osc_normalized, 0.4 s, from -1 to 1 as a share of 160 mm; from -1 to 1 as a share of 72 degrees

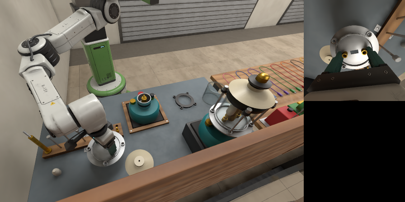R 818 -261 101, 0 0 -100, -93 -36 0, 73. Base. Camera 1107 -257 637, -54 39 -75, 55 83 4

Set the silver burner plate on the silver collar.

[-0.266, 0.571, 0.255, -0.004, -0.002, 0.272, -0.39, 0.000, 0.000, 0.000]
